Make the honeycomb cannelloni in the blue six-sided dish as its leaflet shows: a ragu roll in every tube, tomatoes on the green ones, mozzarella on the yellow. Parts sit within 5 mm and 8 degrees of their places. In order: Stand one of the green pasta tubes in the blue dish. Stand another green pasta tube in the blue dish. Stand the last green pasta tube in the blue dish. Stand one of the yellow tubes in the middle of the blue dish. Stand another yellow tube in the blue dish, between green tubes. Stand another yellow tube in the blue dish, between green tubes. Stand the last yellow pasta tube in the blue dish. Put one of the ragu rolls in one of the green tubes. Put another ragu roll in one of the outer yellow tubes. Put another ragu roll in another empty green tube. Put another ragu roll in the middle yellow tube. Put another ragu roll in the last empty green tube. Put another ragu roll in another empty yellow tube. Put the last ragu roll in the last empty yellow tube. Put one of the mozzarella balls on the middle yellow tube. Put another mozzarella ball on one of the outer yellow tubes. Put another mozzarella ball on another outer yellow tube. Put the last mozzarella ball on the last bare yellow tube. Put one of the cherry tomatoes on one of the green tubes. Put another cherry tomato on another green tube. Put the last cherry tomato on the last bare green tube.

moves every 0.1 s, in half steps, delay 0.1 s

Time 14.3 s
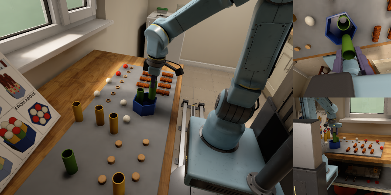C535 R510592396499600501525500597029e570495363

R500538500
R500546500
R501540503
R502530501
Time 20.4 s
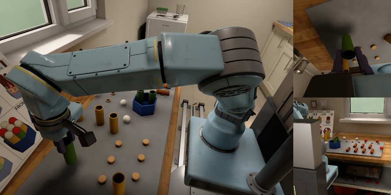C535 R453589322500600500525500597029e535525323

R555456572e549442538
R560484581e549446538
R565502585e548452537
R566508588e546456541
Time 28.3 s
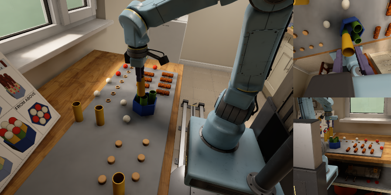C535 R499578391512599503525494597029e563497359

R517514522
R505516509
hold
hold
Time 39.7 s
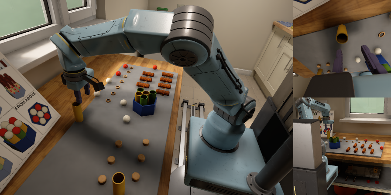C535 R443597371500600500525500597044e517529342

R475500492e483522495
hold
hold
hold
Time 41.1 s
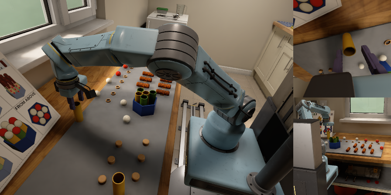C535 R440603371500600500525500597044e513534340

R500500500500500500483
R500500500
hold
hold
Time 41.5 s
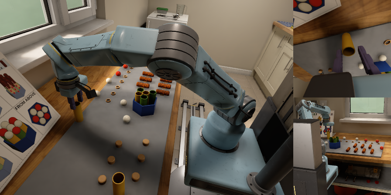C535 R440603372500600500525500597029e513534340

R500496500500500500497
R504472502
R516448504
R552446510
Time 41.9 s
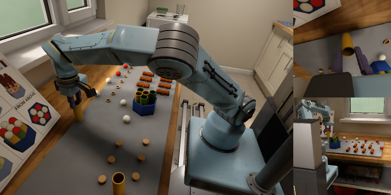C535 R440599372500600500525500597029e515531341

R583454519
R599458523e581428503
R600458524e587428510
R601458522e587434514
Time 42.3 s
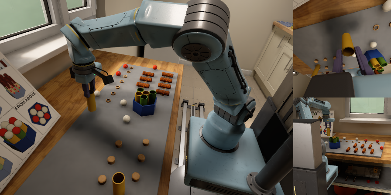C535 R461588376499600500525500597029e532516341

R601460522
R600460524
R599460523
R589464519
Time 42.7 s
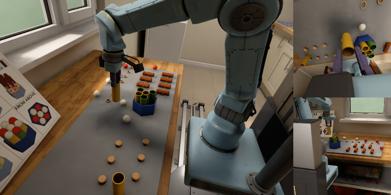C535 R480580381499600500525500597029e553503346

R579468517e591458552
R567472515e586462570
R553482513
R541490510e546486534
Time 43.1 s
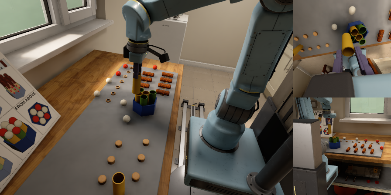C535 R497573384500600500525500597029e571495359

R536492508e535496499
R537492509e527502472
R538500507e521504465
R536520508e517502481
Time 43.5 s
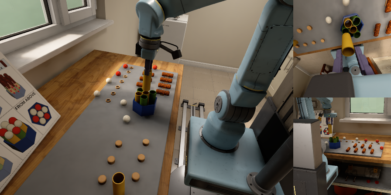C535 R505572386500600500525500597029e577495355

R531542508
R517556505
R506558500
R500548500
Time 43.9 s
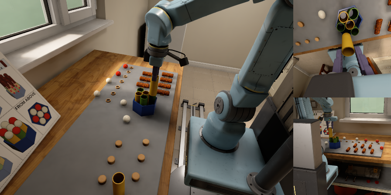C535 R510581387500600500525500597029e577494359

R500534500e487498521
R500516500
hold
hold
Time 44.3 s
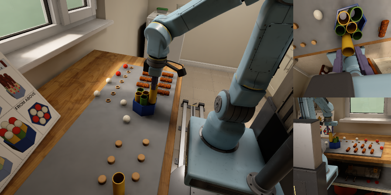C535 R511588387500600500525500597029e575494361

hold
hold
R497500503499500502500
R493502508
R493504508499500502500
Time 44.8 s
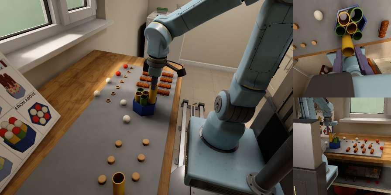C535 R510588388499600500525500597029e575494363

R494506504
R498510499
R500516500
R500528500
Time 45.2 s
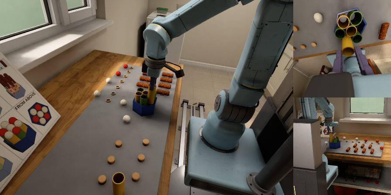C535 R509591389499600500525500597029e573494364

R499538502
R499538502
R500530500
R500520500
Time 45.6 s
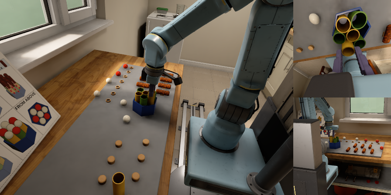C535 R509598389499600500525500597029e566496361

R500512500
hold
hold
R500500500
hold
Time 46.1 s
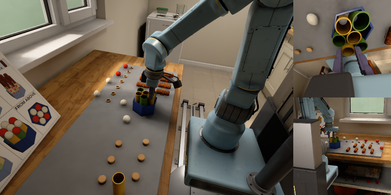C535 R509599389499600500525500597029e565496360

R500500500500500500507
hold
hold
hold
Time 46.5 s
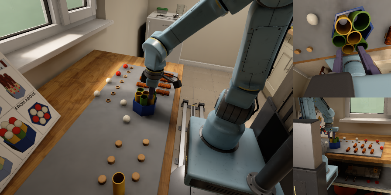C535 R509599389499600500525500597036e565496360

R499498497
R495488481
R489480459
R481486430
R475496408500500500508
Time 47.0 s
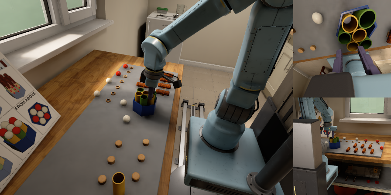C535 R507597382499600500525500597036e568496357

R472500395e496514446
R473502396e494516446
R472500395498500499500e494520441
R472500395e495524439
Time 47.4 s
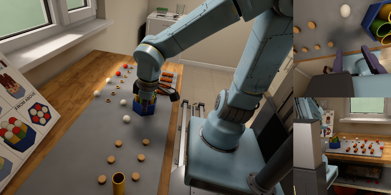C535 R501597360499600500525500597044e567500344

R472500395e495526439
R473500398e494528441
R473500398500500500500e491530442
R473502398
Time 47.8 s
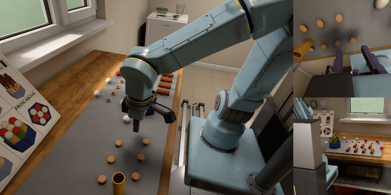C535 R495596337499600500525500597044e566506330

R471502397
R472500400
R475500408
R478500417
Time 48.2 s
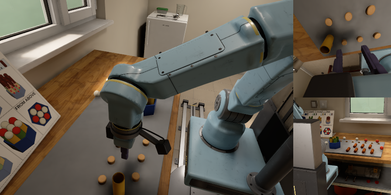C535 R489597314500600500525500597044e564514318

R482500439
R490500461e489512489
R496500483
hold
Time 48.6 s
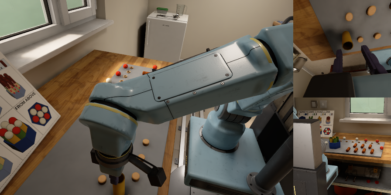C535 R486597302500600500525500597044e562518314

R500500500
hold
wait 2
R502516501
R504530502
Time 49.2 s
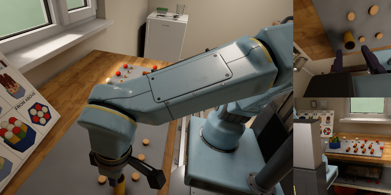C535 R486597302499600500525500597044e562518313

R501530503
R500520504
R500512504
R502506505
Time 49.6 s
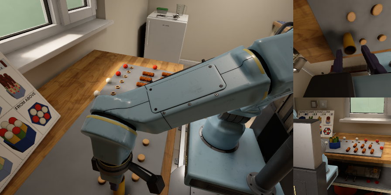C535 R486603303500600500525500597044e561520312

hold
hold
R500498500500500500483
hold
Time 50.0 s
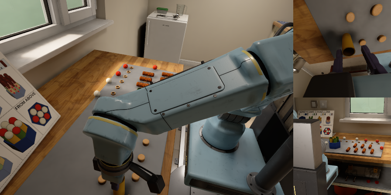C535 R487603303500600500525500597044e561520312

R500500500
hold
R500496500
R501474503
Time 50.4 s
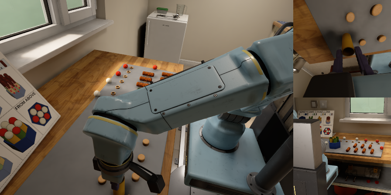C535 R487603304500600500525500597029e561519312

R502452512500500500497
R509454547
R514466581
R518470598e513454564
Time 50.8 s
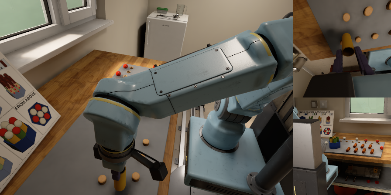C535 R488595310499600500525500597029e564513319

R520470599501500498500e513454568
R520470599e514460566
R520472599e515462564
R519472596e514466566
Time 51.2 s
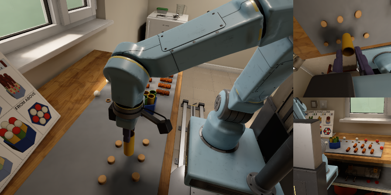C535 R492588332500600500525500597029e567503334

R518472598
R518472598
R518472598
R520472599
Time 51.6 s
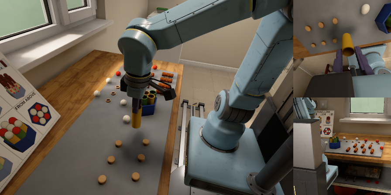C535 R496582354500600500525500597029e571497350

R519472596e520478584
R516474587
R514478577
R513480573e515494543
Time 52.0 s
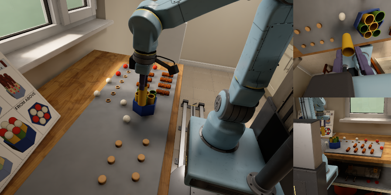C535 R500576374500600500525500597029e575493367

R516476582e514498514
R519476586
R518486587
R513502579
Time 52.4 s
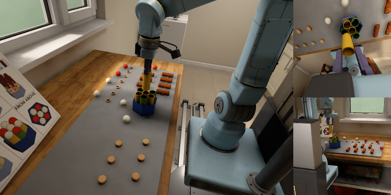C535 R504571392500600500525500597029e577493371

R510526554
R507546531
R502556512
R500558504
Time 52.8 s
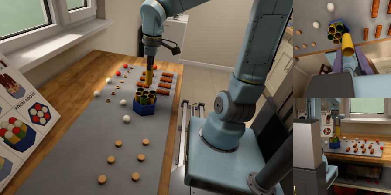C535 R506578403500600500525500597029e577493385

R500546500
R499532497
R499516497
hold
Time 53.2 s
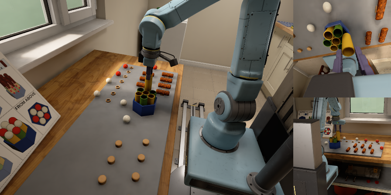C535 R506587403500600500525500597029e575494394

hold
hold
hold
R499500497499500502500
R499502493498500504500
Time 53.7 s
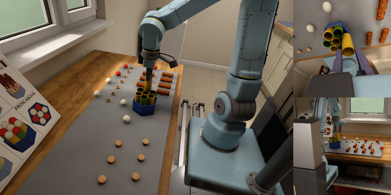C535 R506587403499600500525500597029e575494394

R501504492
R500504496
R499508497
R499516497
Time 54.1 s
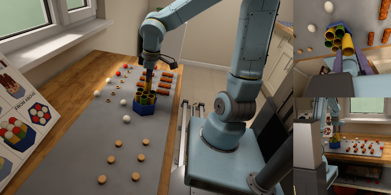C535 R505589402498600500525501597029e575494394

R500530500
R500538500
R500538500
R500532500
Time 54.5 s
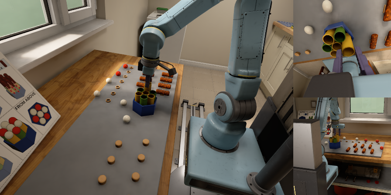C535 R505596401498600500525501597029e572496400

R499522502
R500512500
hold
hold
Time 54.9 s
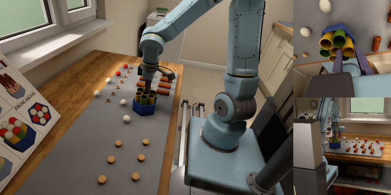C535 R505599402498600500525501597029e570497403

R500500500
hold
R500500500500500500507
hold
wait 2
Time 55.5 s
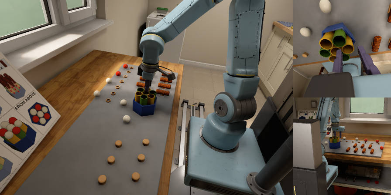C535 R505599402498600500525501597036e570497403

R500498500
R501482498
R499464497e519492480
R501464498
R500474500
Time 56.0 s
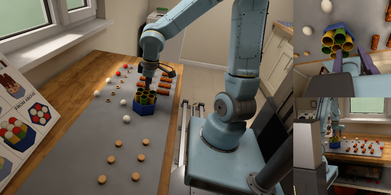C535 R505594401498600500525501597036e573495399

R500486500
hold
hold
hold
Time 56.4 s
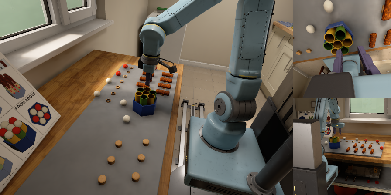C535 R505592401498600500525501597036e574495397

B500501500
B500509500
B500523500
B499538500
B499548500
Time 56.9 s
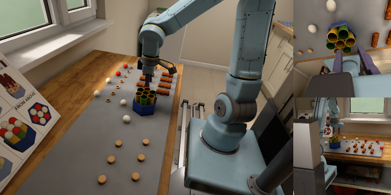C535 R504592395498600500525501597036e572495388

B500550499
R498500499 B500545499
B499534500
B499519500
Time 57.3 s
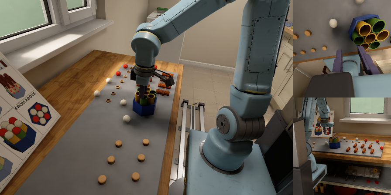C535 R498592373498600500525501597036e567495369

hold
hold
hold
hold
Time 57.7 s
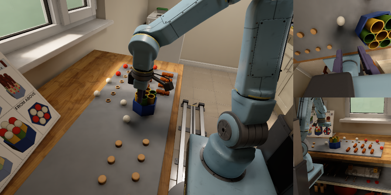C535 R498592372498600500525501597036e567495368

hold
R513496521502500505500
R527494544503500510500
R543504563505500515500
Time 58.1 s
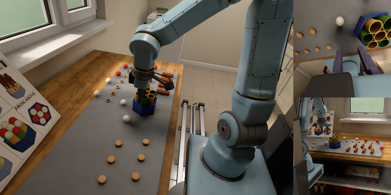C535 R500591375496600501525500597036e570494363

R553516582505500519503
R559522589507500520500
R558524591507500520500
R559524589507500520500
